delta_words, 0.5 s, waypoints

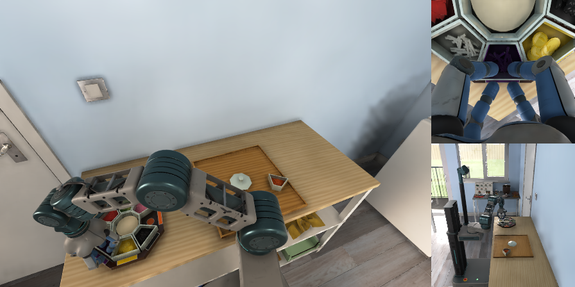R -370 675 254, 0 100 0, 32 0 -95, 27, tips 0 -23 157, 23 0 157, 0 23 157, -22 0 157. Base. Camera 723, 0 65 76, 100 0 0

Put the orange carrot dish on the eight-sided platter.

R right 67 up 38 away 32 cw 18 close 24t500513494i481500491m500481491r519500491 B500500500
